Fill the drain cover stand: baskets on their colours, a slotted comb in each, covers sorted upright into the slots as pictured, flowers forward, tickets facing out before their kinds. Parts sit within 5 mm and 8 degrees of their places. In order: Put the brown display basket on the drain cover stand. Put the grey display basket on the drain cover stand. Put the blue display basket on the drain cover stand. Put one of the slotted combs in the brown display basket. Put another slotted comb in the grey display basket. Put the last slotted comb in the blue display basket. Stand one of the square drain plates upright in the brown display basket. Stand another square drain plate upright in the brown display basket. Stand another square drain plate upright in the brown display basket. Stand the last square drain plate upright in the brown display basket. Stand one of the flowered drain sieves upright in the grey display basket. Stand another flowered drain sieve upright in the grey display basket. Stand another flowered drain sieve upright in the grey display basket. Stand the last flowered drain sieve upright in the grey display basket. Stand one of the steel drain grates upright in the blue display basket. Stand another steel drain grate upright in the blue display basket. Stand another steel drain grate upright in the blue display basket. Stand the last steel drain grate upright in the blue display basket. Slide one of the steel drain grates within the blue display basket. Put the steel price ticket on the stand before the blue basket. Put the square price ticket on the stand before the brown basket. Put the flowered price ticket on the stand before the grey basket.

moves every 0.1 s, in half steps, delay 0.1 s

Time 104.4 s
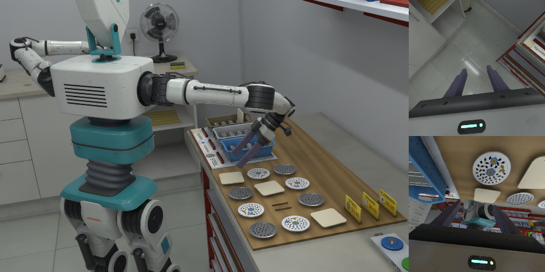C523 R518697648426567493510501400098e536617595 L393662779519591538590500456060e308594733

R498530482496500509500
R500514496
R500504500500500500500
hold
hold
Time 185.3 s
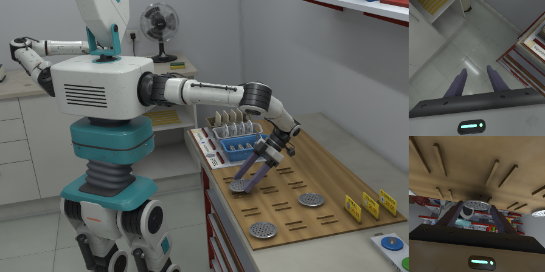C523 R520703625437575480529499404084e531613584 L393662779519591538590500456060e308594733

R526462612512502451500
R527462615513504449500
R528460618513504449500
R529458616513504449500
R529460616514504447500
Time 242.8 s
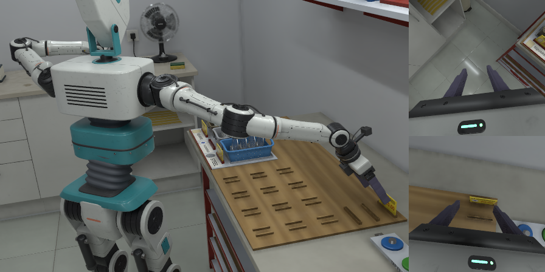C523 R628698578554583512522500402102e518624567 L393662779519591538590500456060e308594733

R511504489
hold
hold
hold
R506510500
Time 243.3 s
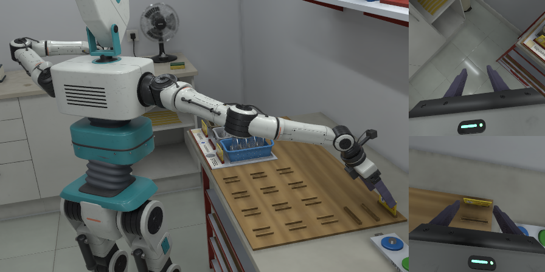C523 R629699576555583512521500402102e519625569 L393662779519591538590500456060e308594733

R513518499502502501500
R521526502
R520530503
R516520504499500497500
R508508501
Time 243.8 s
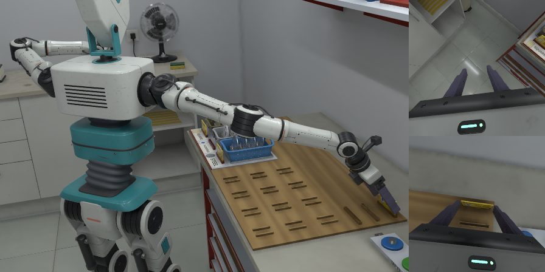C523 R633705577555583512521500402102e524628576 L393662779519591538590500456060e308594733

R503502499500500500500
hold
hold
R498500499500500500474
hold
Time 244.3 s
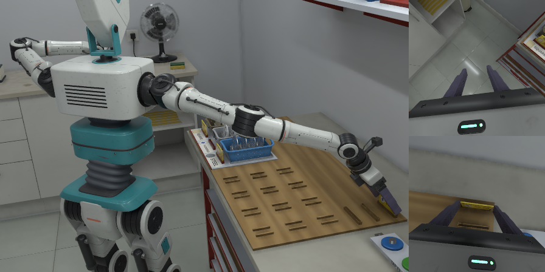C523 R634705577555583512521500402102e525628576 L393662779519591538590500456060e308594733

hold
hold
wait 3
R501500498
hold
hold
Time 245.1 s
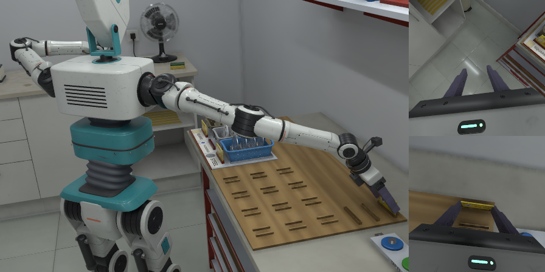C523 R634705577555583512521501402089e525628576 L393662779519591538590500456060e308594733

R501486498
R500470500
R490454509
R478444524e469474458
R459452546e455478449
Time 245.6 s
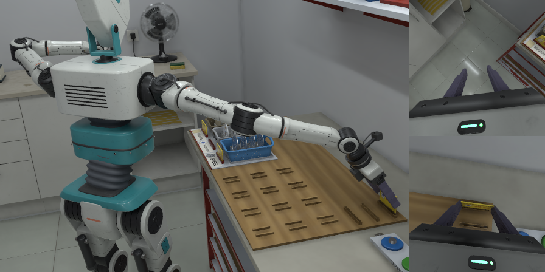C523 R632698578555583512521500402089e521623570 L393662779519591538590500456060e308594733

R442466568e449476448
R427476584e453474454
R419484593e459478463
R414490598e467486475
R413492599e477490483
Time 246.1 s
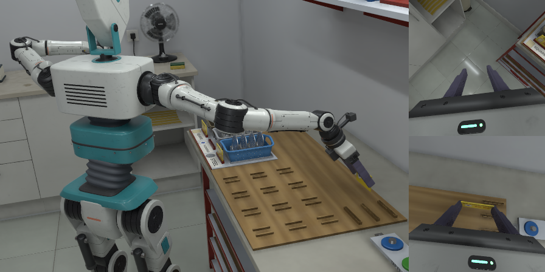C523 R614690598556582511521499402089e509617559 L393662779519591538590500456060e308594733

R414492602e486492491
R411496599e493502495
R413490599e505502504
R414492598e514504509
R414492598e525500518
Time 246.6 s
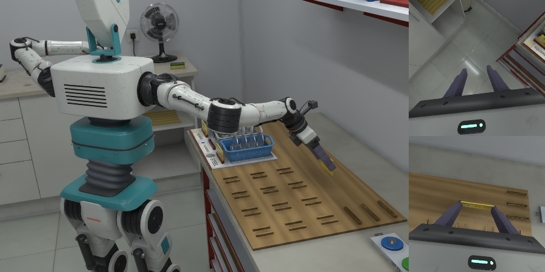C523 R590687624556582511521500402089e508616558 L393662779519591538590500456060e308594733

R414492598e538498529
R415492598e549502540
R415490598e558506554
R416490596
R414490596
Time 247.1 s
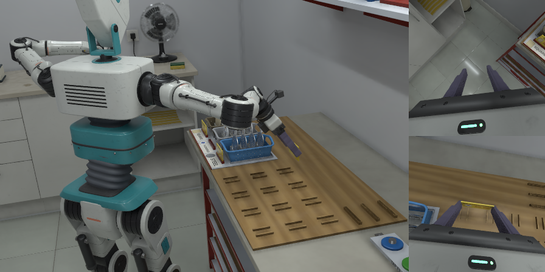C523 R566684650555582512521500402089e522616571 L393662779519591538590500456060e308594733

R414490596
R414490596
R416490596499500502500
R415490598
R415490598e531482660
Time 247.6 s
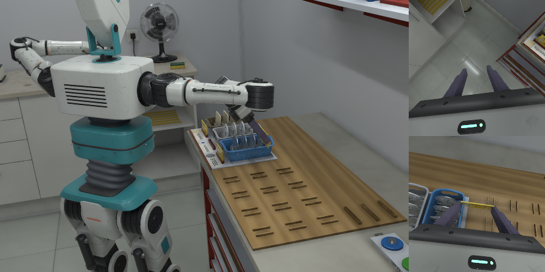C523 R543681676555583511521500402089e539613606 L393662779519591538590500456060e308594733

R414490598e513480661 Le501494498
R414490598e496486657
R414490596e477492650 Le498506499
R414488598e463490642
R414490598e449474633
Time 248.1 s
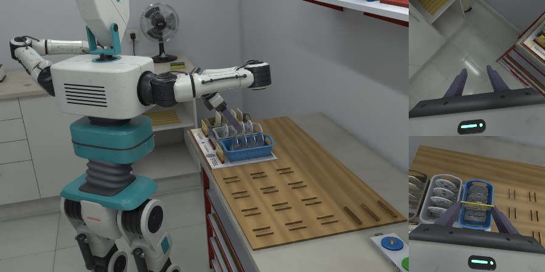C523 R519678702555583511520499402089e536610649 L393662779519591538590500456060e308594733

R417500595e438482622
R422518588e437502604
R437550570
R455584549
R474590529
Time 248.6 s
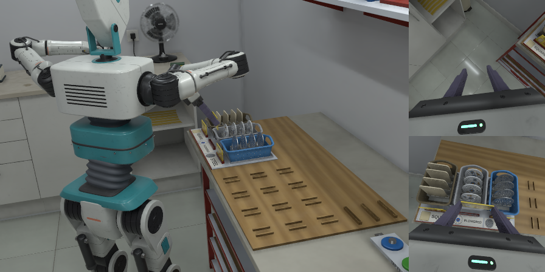C523 R499684724555583510520499402089e519613675 L393662779519591538590500456060e308593733

R489578513
R496552505
R500524500
R500506500
hold
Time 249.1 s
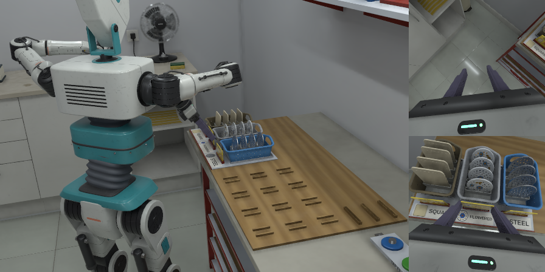C523 R496699727555583512521500402089e517619677 L393662779519591538590500456060e308593733

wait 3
R500502500
R501506498
R501510498
R503512499
R502512501
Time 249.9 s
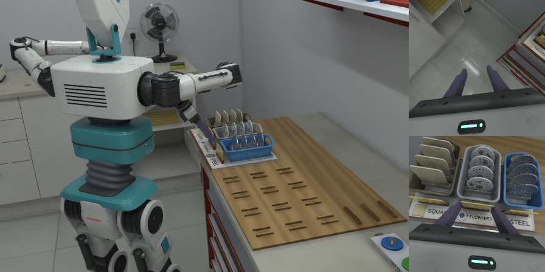C523 R496700726555583512521500402089e517620677 L393662779519591538590500456060e308593733

R500510500
R500510500
R500512500500498500500
R500510500500494500500
R500506500500494500510
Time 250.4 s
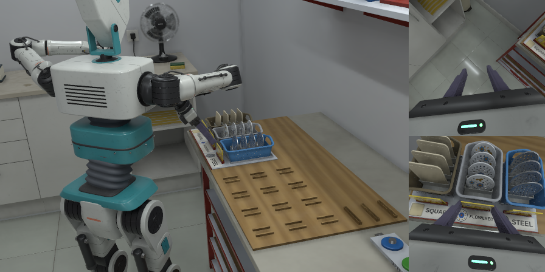C523 R496703727555583512522500402089e517622677 L393662779519591538590500456060e308593733

R502502501500498500508
R502502501500498500500
hold
hold
hold
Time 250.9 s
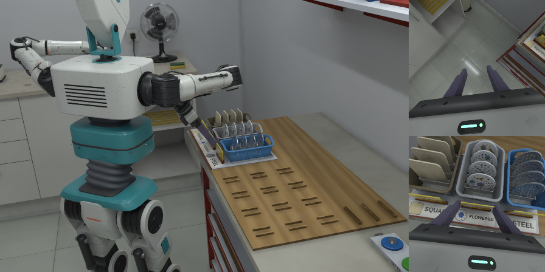C523 R496704727554583513524500403097e517622676 L393662779519591538590500456060e308593733

hold
hold
hold
R493488497
R484474496
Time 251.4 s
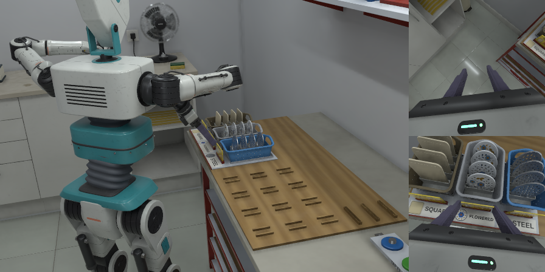C523 R496704726554583513524500403097e517622676 L393662779519591538590500456060e308593733

R480466497
R482460497501500498531
R485446501502502494500e488466515
R488432504502504490500e479448522 Le500500500
R489428506501504487500e468430527
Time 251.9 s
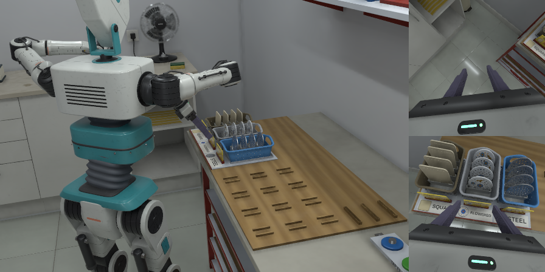C523 R492692726556581514523501403097e514614680 L393662779519591538590500456060e308594733

R491436507502504488500e468428522
R496462505501502492500e478456513
R499488504e489486506
hold
R500500500
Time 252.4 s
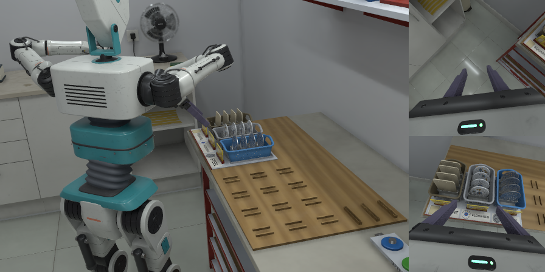C523 R490681727562577514521500402128e509604683 L393662779519591538590500456060e308594733

hold
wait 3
R500500500501502498500
hold
R500500500500500500500
R500500500
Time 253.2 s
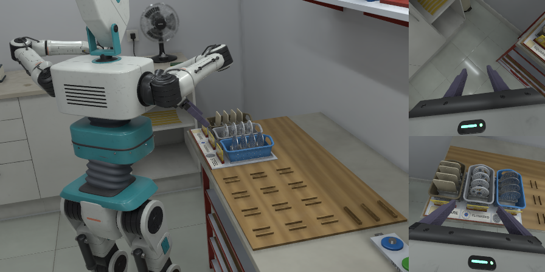C523 R490681727563576513521500402128e509604683 L393662779519591538590500456060e308594733

hold
hold
hold
hold
hold
